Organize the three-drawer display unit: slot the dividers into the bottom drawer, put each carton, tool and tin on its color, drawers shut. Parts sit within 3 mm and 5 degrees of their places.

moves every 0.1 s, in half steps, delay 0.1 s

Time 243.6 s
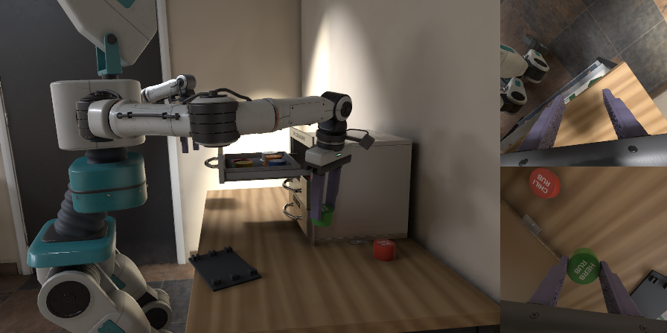C512 R541574466493598518435509425051e483512413 L440556610500600500544500590064e375505645

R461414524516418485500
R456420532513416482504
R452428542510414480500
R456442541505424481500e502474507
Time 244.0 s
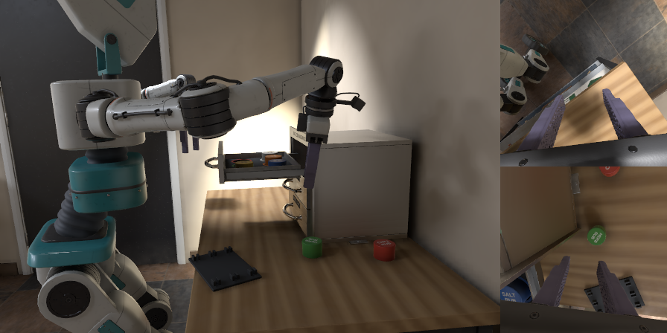C512 R533554471490596525491524403045e481507410 L440556610500600500544500590064e375505645

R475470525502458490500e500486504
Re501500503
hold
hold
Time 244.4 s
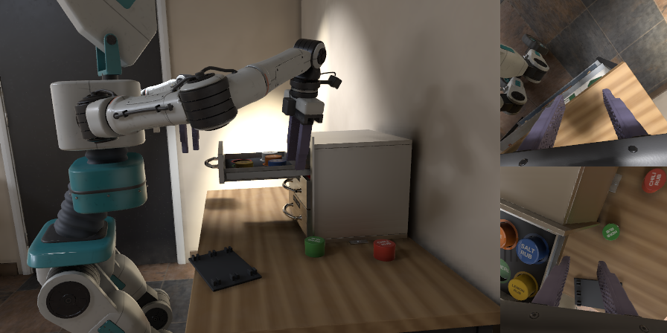C512 R527547476490597523528525407046e482504411 L440556610500600500544500590064e375505645

hold
R504518491500516504524
R510540480500536511500
R516566470502558518500
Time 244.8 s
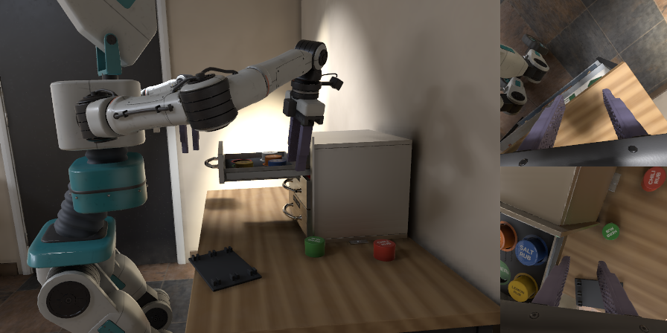C512 R527548476490597524523526406046e482505410 L440556610500600500544500590064e375505645

R521582467501574524500
R526592471496582526500
R529596481493584525500
R527596497487582523500
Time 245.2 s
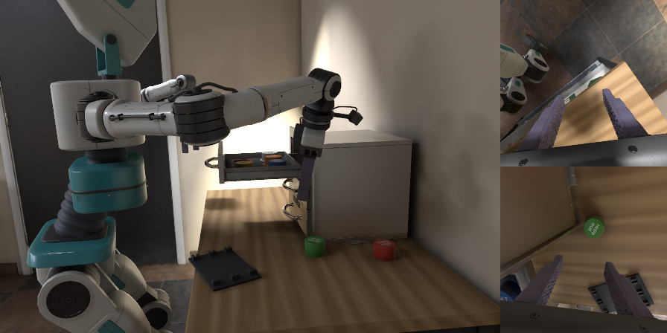C512 R532565469488595530469525408070e479511406 L440556610500600500544500590064e375505645

R524590511479576520500
R519578518477564515500
R516562521479552509500
R511544517486538503500
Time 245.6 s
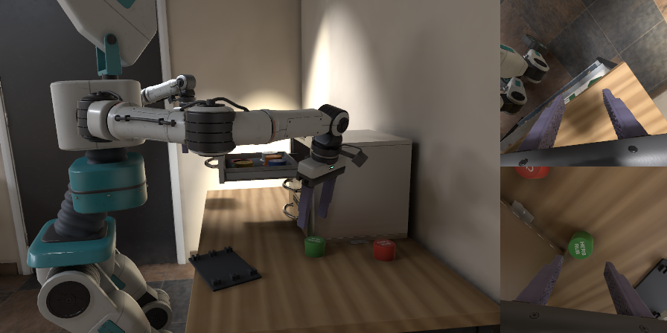C512 R537584470488596524422506438070e483517412 L440556610500600500544500590064e375505645

R506528511491524501500
R502512505496512500500
hold
R500500500
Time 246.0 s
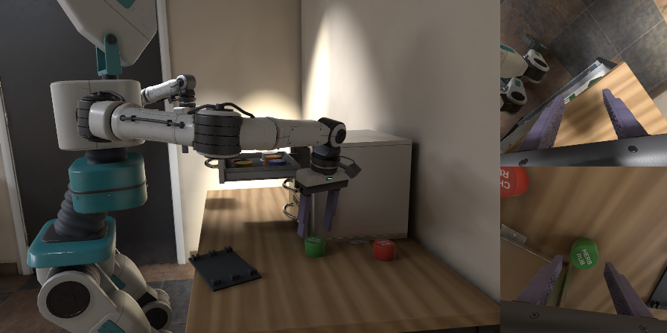C512 R538591473490598519411500455070e485518416 L440556610500600500544500590064e375505645

hold
R500502500
R500518500
R501534498e501506503
R501540498
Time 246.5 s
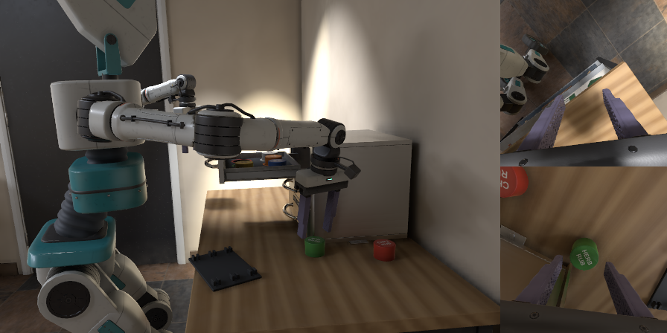C512 R538593473491598519411500455070e485519416 L440556610500600500544500590064e375505645

R500532500500498500476
R499520502
R500510500
hold
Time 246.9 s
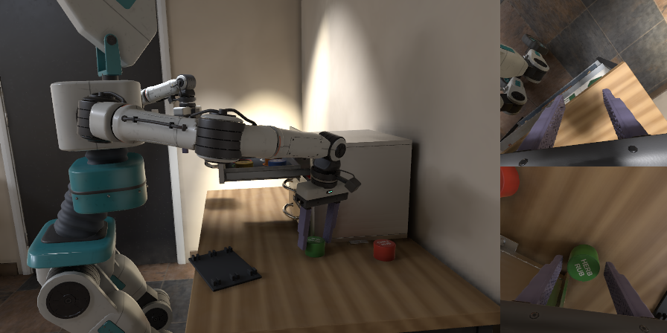C512 R538600473490598518411500454070e485521417 L440556610500600500544500590064e375506645

hold
hold
hold
R500498500500502500494
hold
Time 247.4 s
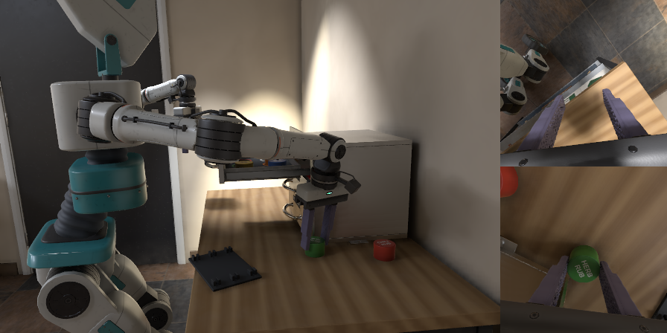C512 R538600473490598518411500454051e485521417 L440556610500600500544500590064e375506645

hold
hold
R500480500500498500500
R499458497502494501500
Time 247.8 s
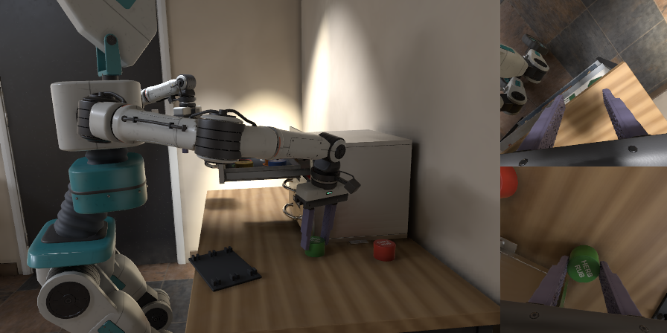C512 R538600473490598518411500455051e485521417 L440556610500600500544500590064e375506645

R497428492507482503500
R492404486513468505500
R488384487516456502500
R481378488517448500500
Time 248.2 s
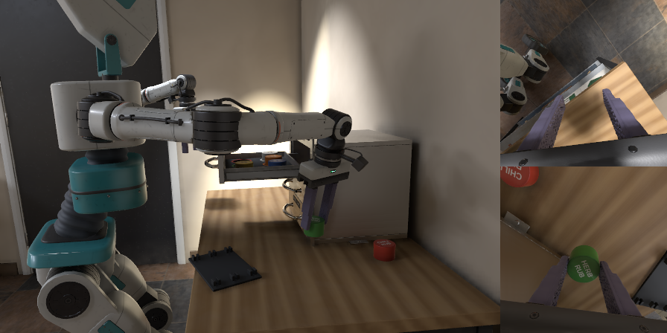C512 R537582471485596523420502440051e484516415 L440556610500600500544500590064e375506645

R473382498514444497500
R464390510511440494500
R454396525506432490500
R444402541503426486500
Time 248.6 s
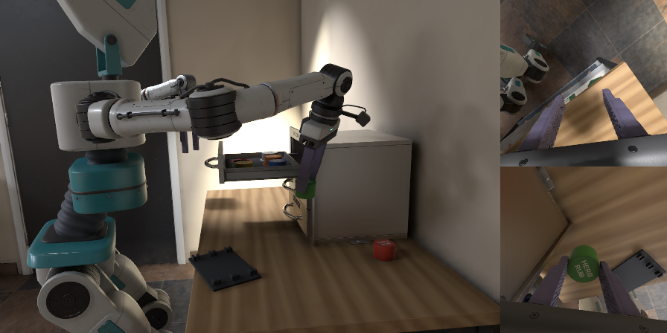C512 R531557471479595524454512412051e484509414 L440556610500600500544500590064e375506645

R438418555499424485500e510450530
R438436566498424484500e508436535
R435452580495422485500e512432554
R433466592494420489500e511432571
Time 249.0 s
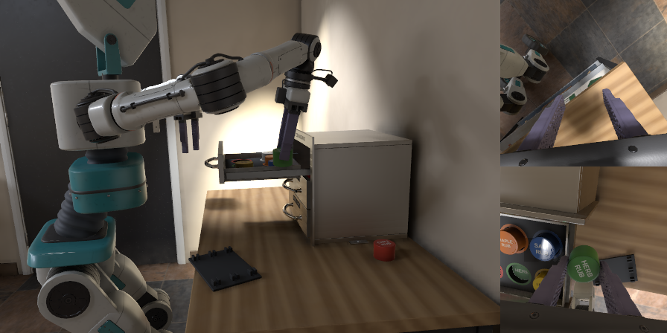C512 R518540484480597511511513401051e486498419 L440556610500600500544500590064e375505645

R432482598491422490500e510436585
R434494599490424492500e507444595
R436508593491428496500e504460600
R441520587492434499500e505482598
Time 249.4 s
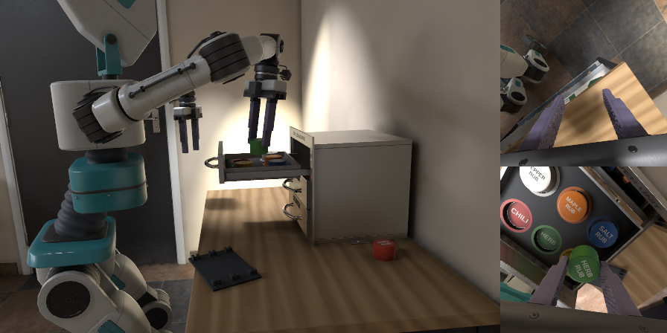C512 R503537505486599492565503424051e488484438 L440556610500600500544500590064e375505645

R451530571491446501500e506500586
R462536554493458502500e505510566
R477534532497474501500
R491528514
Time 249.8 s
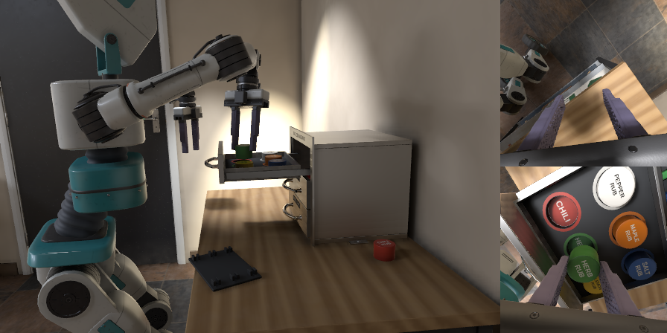C512 R493544520491598481589500454051e489482457 L440556610500600500544500590064e375505645

R499514504502498501500
hold
hold
R500500500
R500504500500498500500
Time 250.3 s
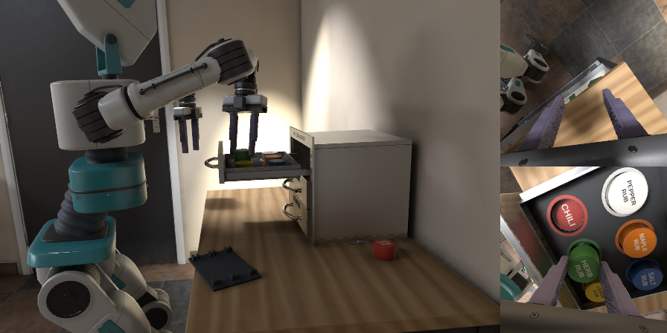C512 R493547521491598482590500456051e490484458 L440556610500600500544500590064e375505645

R500508500
R500510500
R500512500
R500512500
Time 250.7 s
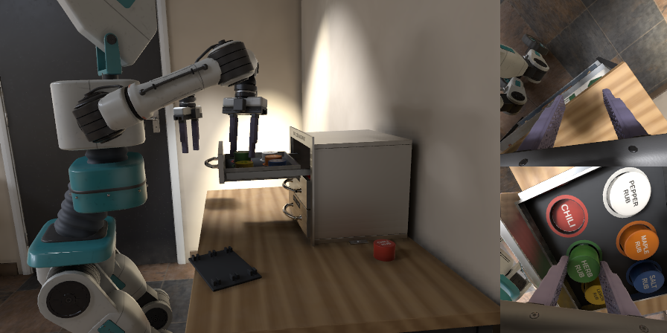C512 R493549521491598482590500457051e490485458 L440556610500600500544500590064e375505645

R500510500
R500510500
R500512500
R500510500500500500513
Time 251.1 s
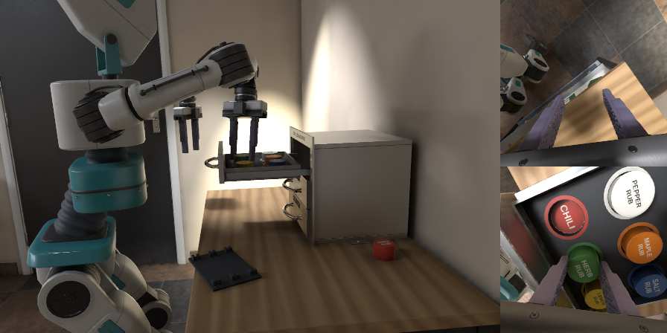C512 R492551521491598482590500457051e490486458 L440556610500600500544500590064e375505645

R500506500
R500504500
hold
hold
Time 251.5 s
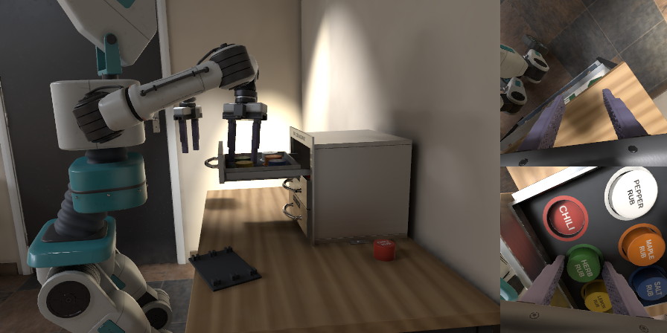C512 R492552521491598482590500457064e491487458 L440556610500600500544500590064e375505645

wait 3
R502474505
R506452507500500500506
R511450500
R521460484503502499500e487468482
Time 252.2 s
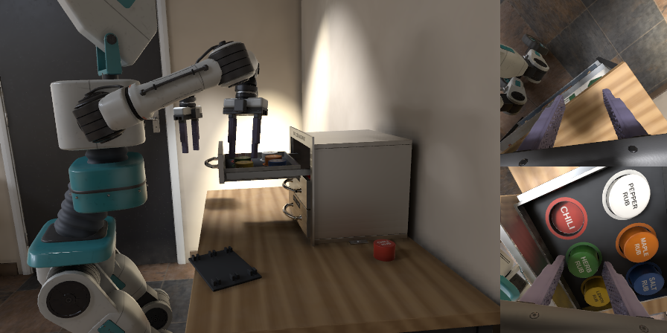C512 R493547521491598482590500457064e490485459 L440556610500600500544500590064e375505645

R541474454508506497500e489468444
R558484426511508494500e494488410
R570496407514508492500e495508391
R577502399516510493500e490520387
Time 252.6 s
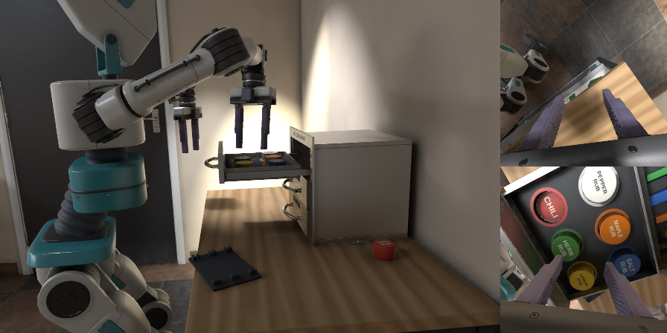C512 R501541512493599487589500454070e488480448 L440556610500600500544500590064e375505645

R582508399516512493500e483524393
R585514400516512491500
R585524406514512491500
R587534413512514490500
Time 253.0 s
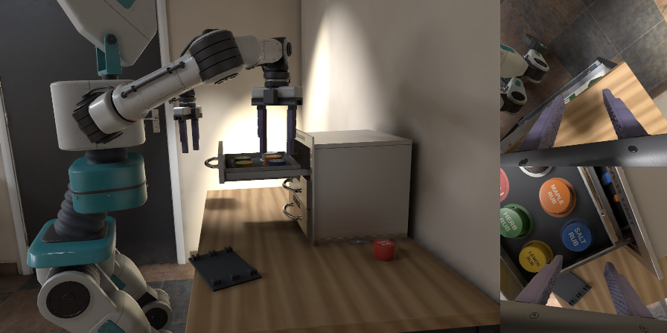C512 R519543490498600500585501447070e484485425 L440556610500600500544500590064e375505645

R591546424513516488500
R594556433514518486500
R596568445514520486500
R598578456512520485500
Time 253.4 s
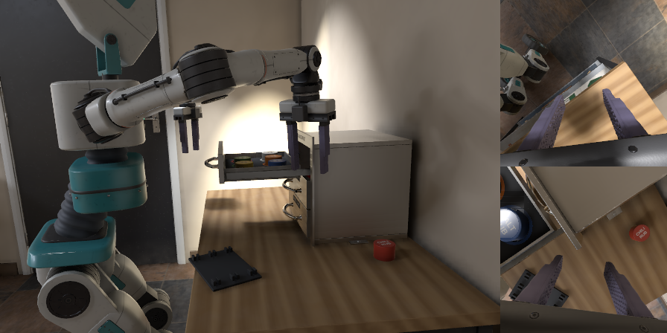C512 R538552473507599510578501437070e481494413 L440556610500600500544500590064e375505645

R599586470511522487500
R600590480509524486500
R598590490509526486500
R595588498508524486500
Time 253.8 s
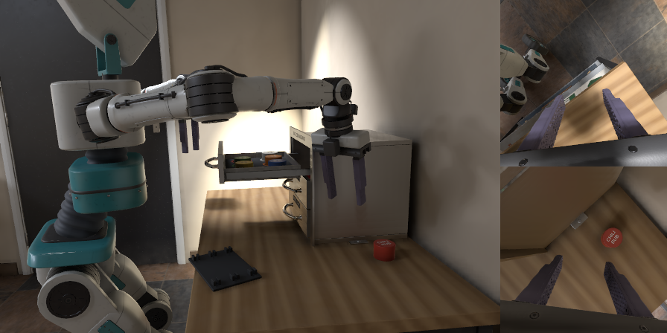C512 R560570465518597517567501425070e484503414 L440556610500600500544500590064e375505645

R583576502507522488500
R565562504506518490500
R545542505505512491500
R529526507502508494500
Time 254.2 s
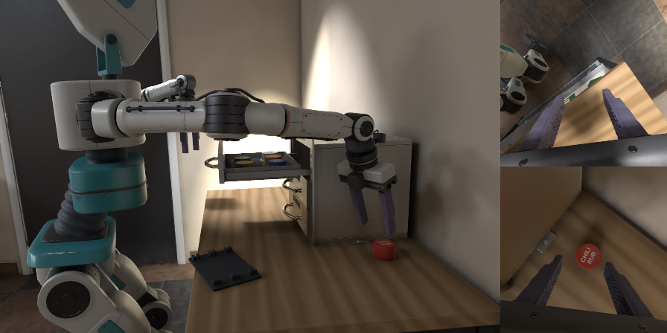C512 R577587463528594518554500416070e489513424 L440556610500600500544500590064e375505645

R517512506501504496500
hold
hold
R499498502
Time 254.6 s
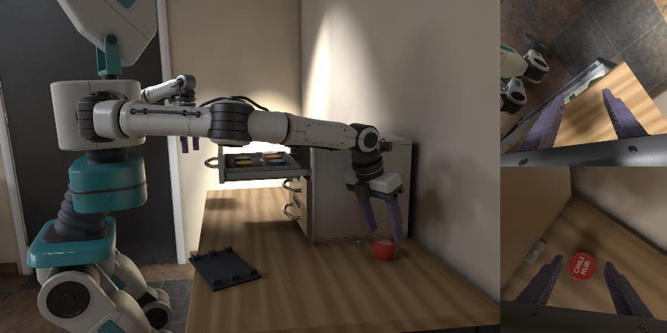C512 R581591464531593518551500414070e490515427 L440556610500600500544500590064e375505645

R499502502
R499518502
R497534501
R500540500
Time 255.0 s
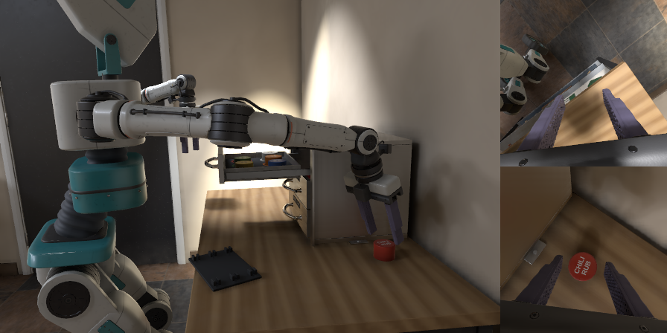C512 R581593464531593518551500414070e490516427 L440556610500600500544500590064e375505645

R501534498500500500476
R500520500
R499508502
hold
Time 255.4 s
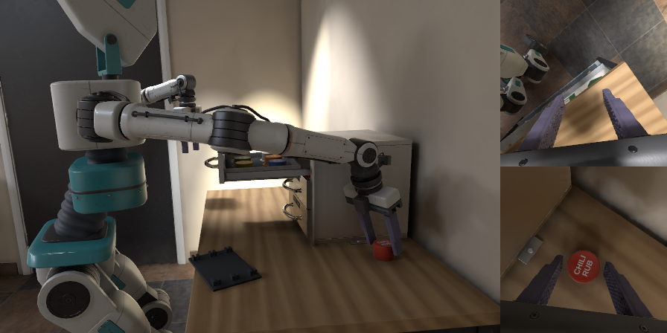C512 R581599464531593518551500414058e490519429 L440556610500600500544500590064e375505645

hold
hold
R500500500500500500494
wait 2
R498484499499502502500
R492464499501504503500
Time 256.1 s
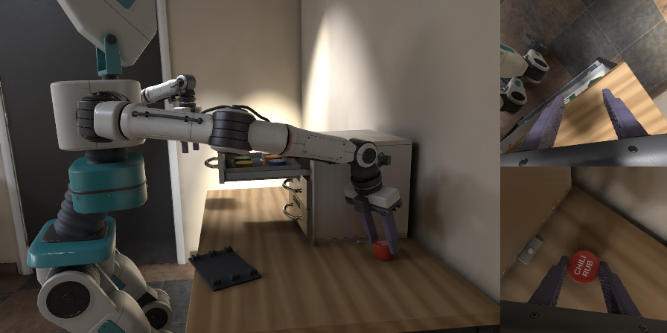C512 R581599464531593518551500414051e490519429 L440556610500600500544500590064e375505645

R470440495505512504500
R442428490508524507500
R422416491508532512500
R412410494509536514500
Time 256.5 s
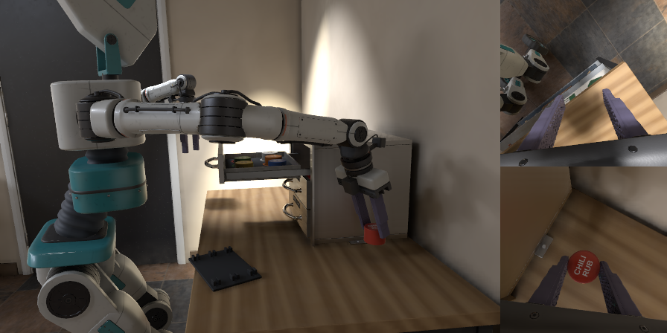C512 R572586463530594518539505408051e487512419 L440556610500600500544500590064e375505645

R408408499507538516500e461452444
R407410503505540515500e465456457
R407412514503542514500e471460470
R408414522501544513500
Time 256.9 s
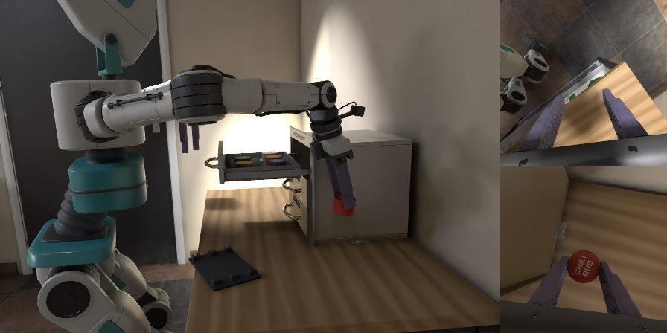C512 R553566463526595514510512401051e478502406 L440556610500600500544500590064e375505645

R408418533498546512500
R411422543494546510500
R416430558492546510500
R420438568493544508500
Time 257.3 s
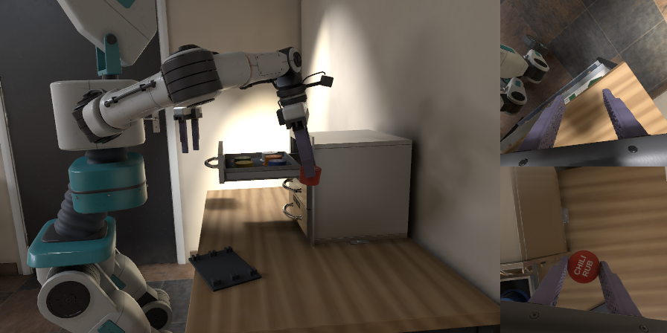C512 R534549471522597504476509403051e476494406 L440556610500600500544500590064e375505645

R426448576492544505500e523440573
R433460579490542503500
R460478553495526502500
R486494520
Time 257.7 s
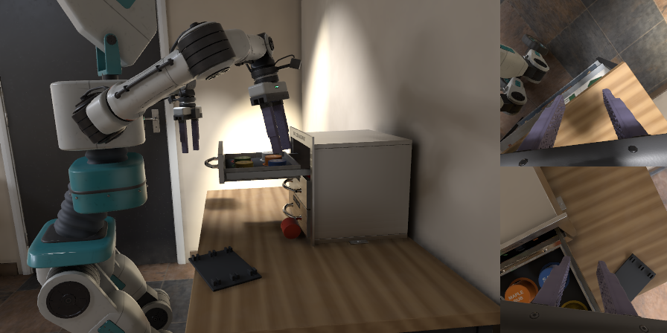C512 R519538487519598491447503415045e481482421 L439556610500600500544500590064e375505645

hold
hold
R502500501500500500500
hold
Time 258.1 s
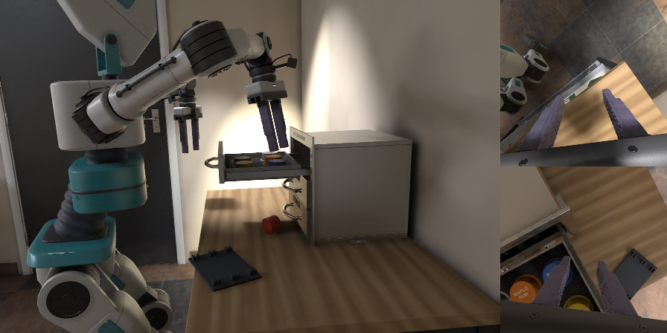C512 R518538488519598491446503416045e482481423 L440556610500600500544500590064e375505645

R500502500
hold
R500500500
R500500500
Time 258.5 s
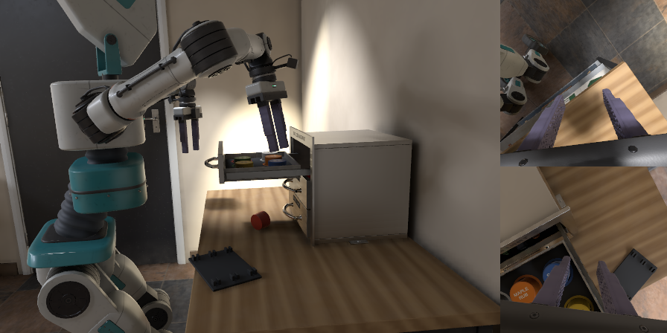C512 R518538488519598491446503416045e482481423 L440556610500600500544500590064e375505645

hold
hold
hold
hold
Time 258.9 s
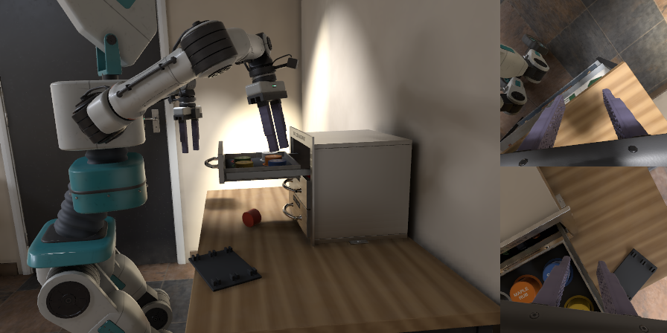C512 R518538488519598491446503416045e482481423 L440556610500600500544500590064e375505645

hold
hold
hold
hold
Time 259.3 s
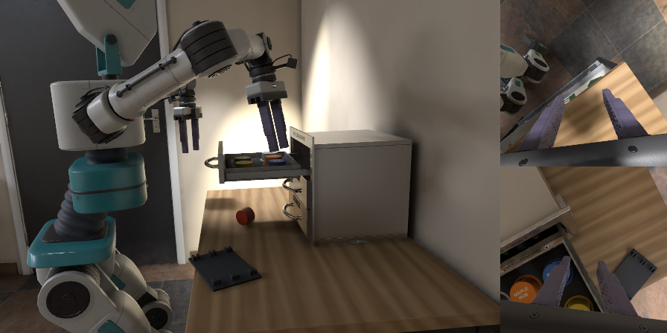C512 R518538488519598491446503416045e482481423 L440556610500600500544500590064e375505645

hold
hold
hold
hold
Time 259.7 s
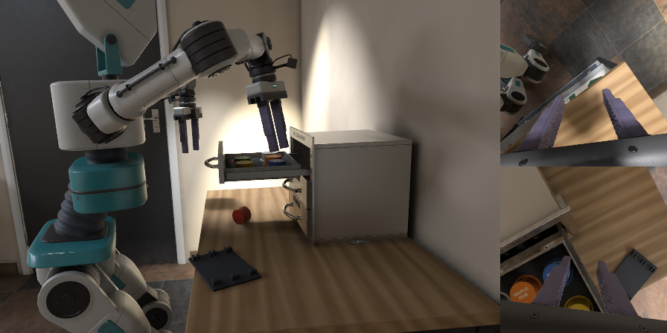C512 R518538488519598491446503416045e482481423 L440556610500600500544500590064e375505645

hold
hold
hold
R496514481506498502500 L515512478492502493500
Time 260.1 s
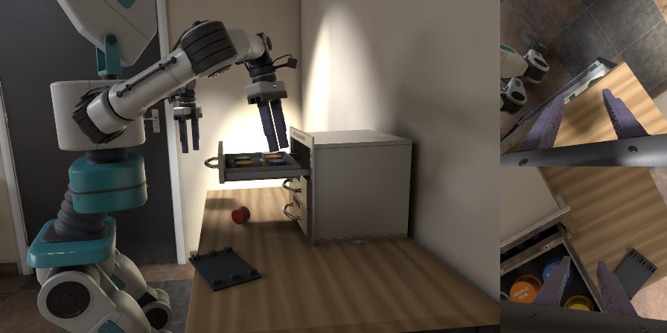C512 R518538488519598491446503416045e482481423 L440556610500600500544500590064e375505645

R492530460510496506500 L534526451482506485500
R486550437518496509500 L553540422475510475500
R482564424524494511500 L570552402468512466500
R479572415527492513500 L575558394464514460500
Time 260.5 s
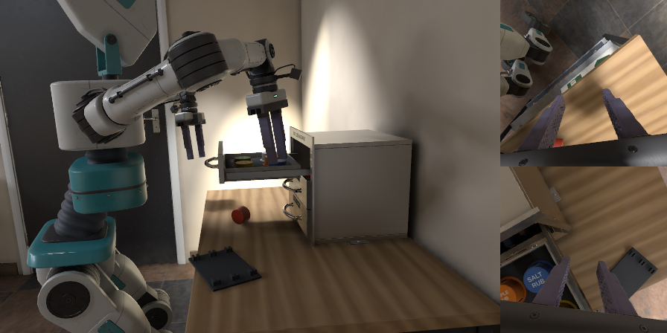C512 R516546478514599502448509415045e478488412 L448563598513598485549506587064e375507645

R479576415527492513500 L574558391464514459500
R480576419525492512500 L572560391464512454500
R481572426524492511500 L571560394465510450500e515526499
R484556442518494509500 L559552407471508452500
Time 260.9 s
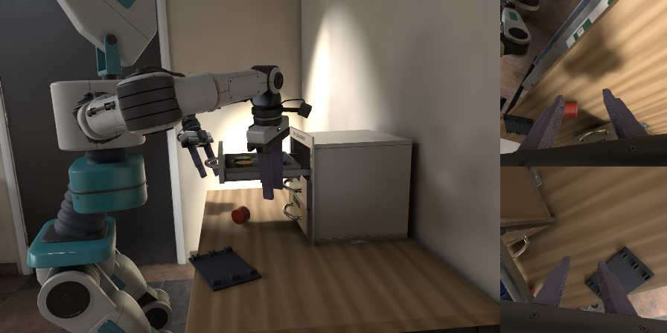C512 R511563460505597522452522415045e462504390 L464576574539582459560511579064e376512645

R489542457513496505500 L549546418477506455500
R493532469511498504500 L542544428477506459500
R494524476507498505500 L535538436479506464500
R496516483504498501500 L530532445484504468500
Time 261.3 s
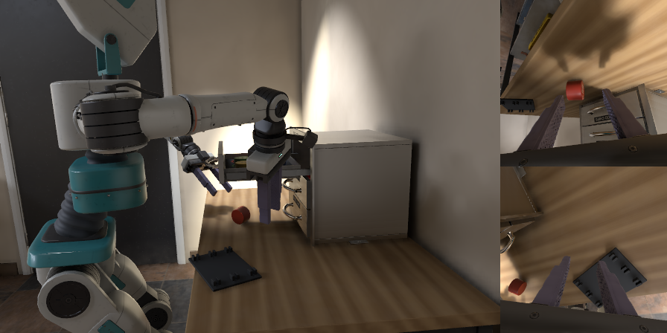C512 R509572451500595533453529416045e451510383 L474586557558558443567505574064e383521645

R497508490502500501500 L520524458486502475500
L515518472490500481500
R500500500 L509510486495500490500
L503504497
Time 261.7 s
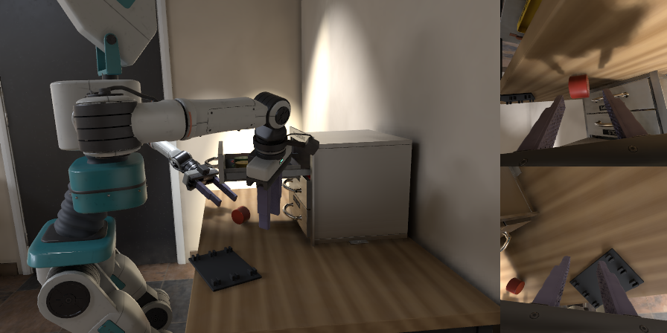C512 R508573449499594534453530417045e449511382 L478591549566543438568501573064e384537641

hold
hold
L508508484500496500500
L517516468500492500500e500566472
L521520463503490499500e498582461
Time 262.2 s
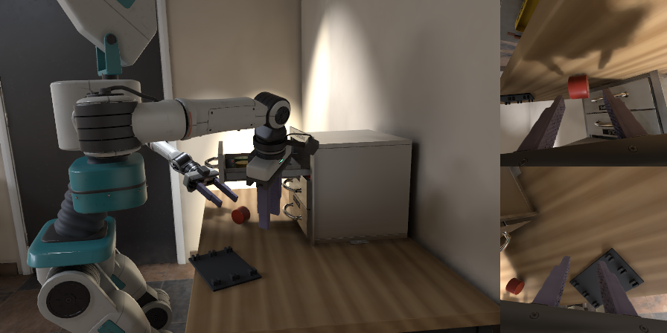C512 R508573450499594534453529417045e449511382 L479592547567542438568500573064e384541640

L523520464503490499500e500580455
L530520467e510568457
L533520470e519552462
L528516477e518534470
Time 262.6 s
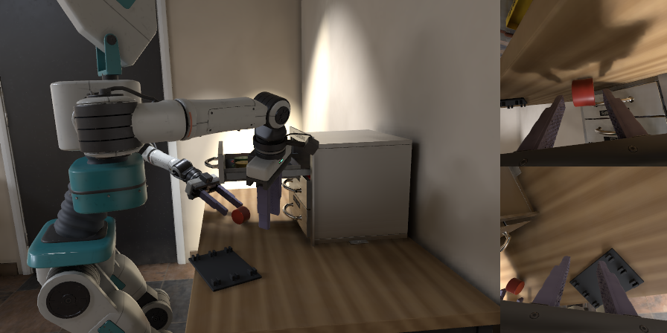C512 R508573450499594534453529417045e449511382 L485596539570543443563499577064e385557631

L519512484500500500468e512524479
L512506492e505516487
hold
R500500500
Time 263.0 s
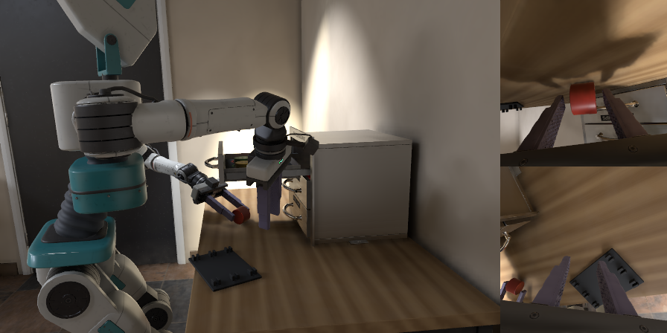C512 R508573450499594534453529417045e449511382 L489599536570542443563499577064e388563626

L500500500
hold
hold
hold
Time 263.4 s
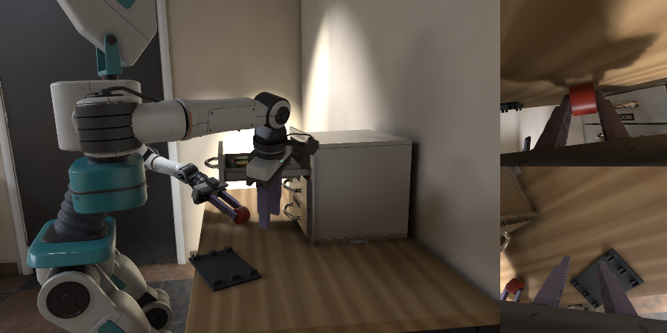C512 R508573450499594534453529417045e449511382 L489599535570543443563499577037e388563626

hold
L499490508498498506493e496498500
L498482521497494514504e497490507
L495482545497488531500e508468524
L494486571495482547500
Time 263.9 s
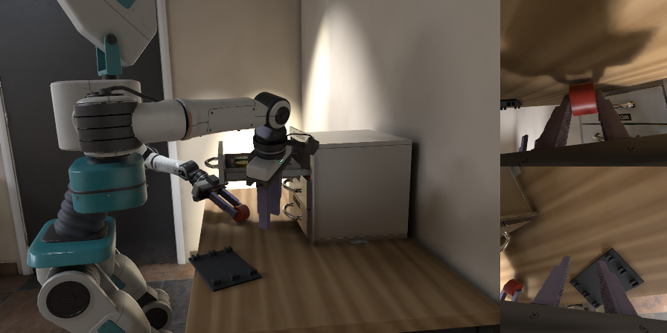C512 R508573450499594534453529417045e449511382 L489597538569545444562503579037e387562626

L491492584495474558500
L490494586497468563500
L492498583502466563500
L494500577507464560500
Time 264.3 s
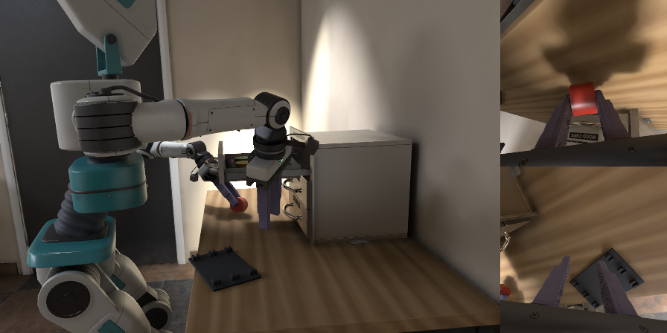C512 R508573450499594534453529417045e449511382 L488595555555570454539527588037e392552633

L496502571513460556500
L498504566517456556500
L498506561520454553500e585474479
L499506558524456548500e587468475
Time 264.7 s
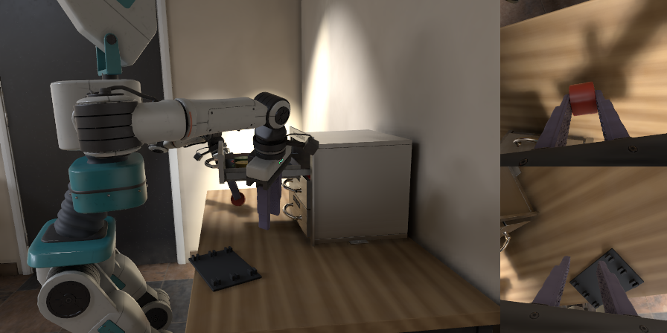C512 R508573450499594534453529417045e449511382 L486596570530591473499528596037e406547632

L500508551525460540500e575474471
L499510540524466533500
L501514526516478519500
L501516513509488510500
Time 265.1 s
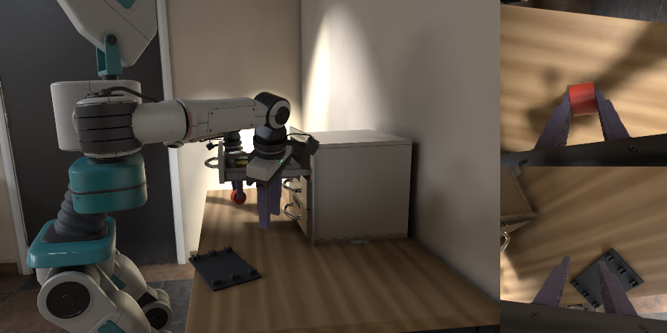C512 R508573450499594534453529417045e449511382 L486597581504600496464506593037e422542626

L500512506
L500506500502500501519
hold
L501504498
